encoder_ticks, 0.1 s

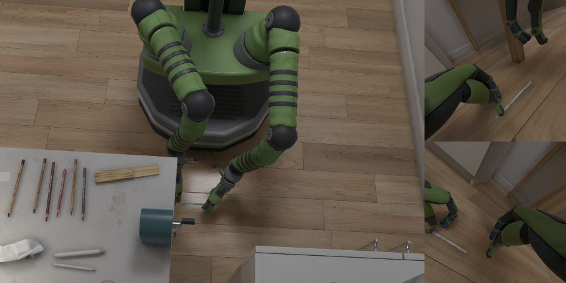R joints -30 93 -26 109 17 -50 9, 530 -114 135, 10 -9 -99, 99 7 9, 22, tips 15 23 147, 23 59 144, 6 59 144. L joints 7 99 -4 89 -23 -48 -10, 536 33 39, 7 -24 -97, -91 38 -17, 19, tips 15 -24 146, 23 -58 144, 6 -59 144. Torso joints 77. Camera 1112 -75 2015, -40 5 -91, -3 100 7
1712,3106,1751,3291,2246,1474,2152,22,15,23,147,23,59,144,6,59,144,2126,3178,2001,3057,1790,1501,1929,19,15,-24,146,23,-58,144,6,-59,144,77

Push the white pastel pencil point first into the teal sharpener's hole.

1655,3166,1772,3209,2388,1544,2099,22,15,22,147,23,59,143,6,60,143,2181,3188,1985,3008,1563,1499,1999,19,15,-23,146,23,-58,144,6,-59,144,77
